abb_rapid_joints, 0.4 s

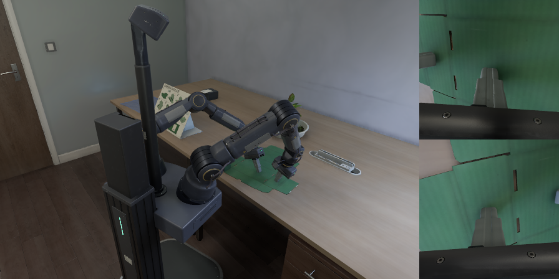R joints 34 44 9 91 -10 39 -8, 483 -339 16, 9 30 -95, 21 93 31, 0. L joints -25 81 13 57 -5 45 19, 504 -224 17, -11 -46 -88, 20 86 -47, 0. Torso joints 480. Base. Camera -651 -725 848, 72 52 -46, 58 -81 0
T_ROB_R: MoveAbsJ [33.5,44.4,8.7,91.4,-9.6,39.1,-8.2], vmax, fine, tool0;
T_ROB_R: g_MoveTo 0.0;
T_ROB_L: MoveAbsJ [-24.9,81.2,12.8,56.7,-4.5,44.5,18.6], vmax, fine, tool0;
T_ROB_L: g_MoveTo 0.0;
Set_torso [480.2];
Set_base [0.0,0.0,0.0];

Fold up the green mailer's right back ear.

T_ROB_R: MoveAbsJ [32.6,44.3,7.7,91.0,-9.9,40.3,-7.0], vmax, fine, tool0;
T_ROB_L: MoveAbsJ [-24.8,82.5,13.0,55.7,-4.7,44.7,17.6], vmax, fine, tool0;
Set_torso [479.4];
Set_base [0.0,0.1,0.0];
